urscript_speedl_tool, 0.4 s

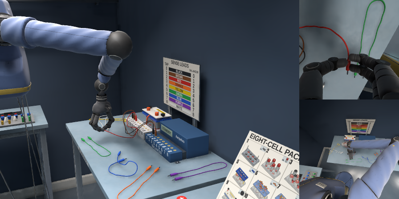R -287 617 1700, -4 100 0, -77 -3 -64, 2, tips 0 -15 159, 15 8 161, -15 11 161. Base. Camera 690, -1 25 97, 100 2 0

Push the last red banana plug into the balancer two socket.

speedl(in_tool([0.091, -0.022, -0.041, 0.04, -0.04, 1.61]), a=5)
rq_move(255)
set_thumb([0.000, 0.003, -0.001])
set_index([0.000, -0.004, -0.002])
set_middle([0.000, -0.003, -0.001])
set_base([0.000, 0.000, 0.000])
